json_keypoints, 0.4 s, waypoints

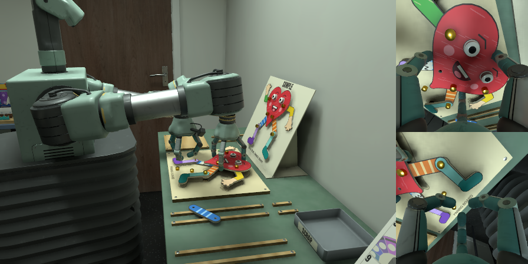R 387 -24 79, 0 0 -100, -99 10 0, 27, tips 0 -21 133, 18 11 132, -19 10 133. L 565 -4 35, 0 0 -100, 98 -20 0, 118, tips 0 69 148, 58 -33 148, -58 -33 147. Base. Camera 118 -885 477, 33 89 -32, 94 -35 0
{"right": {"points": [387.8, -24.7, 199.4, 410.6, -26.9, 79.3, 364.3, -22.1, 79.5], "thumb": [0.0, -21.2, 132.7], "index": [18.2, 11.0, 132.4], "middle": [-18.6, 10.4, 132.6]}, "left": {"points": [564.3, -4.6, 154.8, 632.5, -17.8, 35.1, 497.0, 9.8, 34.6], "thumb": [0.0, 68.5, 147.9], "index": [57.5, -32.7, 147.6], "middle": [-58.2, -32.9, 147.3]}, "base": [0.0, 0.0, 0.000]}

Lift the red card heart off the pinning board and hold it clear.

{"right": {"points": [387.9, -25.1, 199.5, 416.5, -27.8, 79.4, 359.4, -21.6, 79.5], "thumb": [0.0, -27.2, 132.7], "index": [23.2, 14.0, 132.4], "middle": [-23.6, 13.4, 132.6]}, "left": {"points": [566.3, 5.9, 161.7, 627.2, -6.5, 41.9, 506.3, 19.3, 41.5], "thumb": [0.0, 55.6, 149.2], "index": [37.7, -21.4, 148.5], "middle": [-37.7, -22.0, 148.5]}, "base": [-0.2, 0.0, 0.000]}
